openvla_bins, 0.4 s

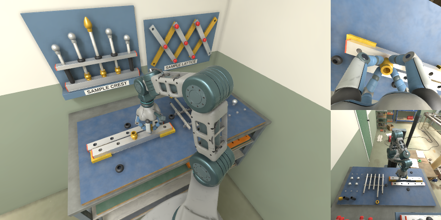R -79 89 764, 0 73 68, -100 0 0, 27, tips 0 -21 157, 23 0 157, 0 25 157, -23 0 157. Base. Head -25 43. Camera 684, 0 -73 -68

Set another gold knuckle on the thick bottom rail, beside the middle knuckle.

128 134 134 128 128 128 20 128 128 128 128 128 128 128 128 128 128 128 128 128 128 128 128 128
